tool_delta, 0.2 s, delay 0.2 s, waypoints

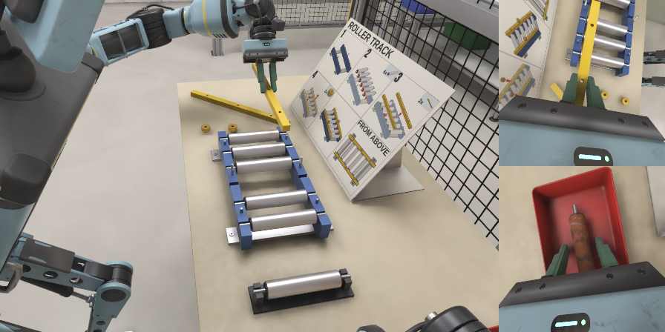R 337 539 170, 52 85 13, 24 0 -97, 50. L 65 435 829, 13 77 -63, -98 0 -20, 18. Base. Camera 564, 2 65 76, 100 -4 0

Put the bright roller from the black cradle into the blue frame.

R512485449501500499500 L500500500499500500492 B499500500
